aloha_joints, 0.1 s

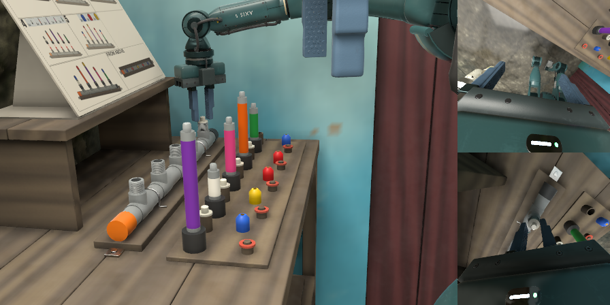R joints 101 62 -115 58 -78 80 -126, 501 -550 99, 0 0 -100, -88 -48 0, 26. L joints 128 54 -98 112 -60 102 -120, 368 224 321, 0 0 -100, 0 -100 0, 110. Torso joints 359. Base. Camera 453 629 365, -1 -96 -29, -100 2 -4
[2.240, 0.942, -1.714, 1.962, -1.053, 1.787, -2.092, 1.00, 1.756, 1.086, -2.002, 1.004, -1.353, 1.394, -2.191, 0.24, 0.359, 0.000, 0.000, 0.000]

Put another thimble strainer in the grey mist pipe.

[2.240, 0.942, -1.715, 1.962, -1.053, 1.787, -2.092, 1.00, 1.767, 1.089, -2.000, 1.011, -1.357, 1.405, -2.188, 0.24, 0.359, 0.000, 0.000, 0.000]
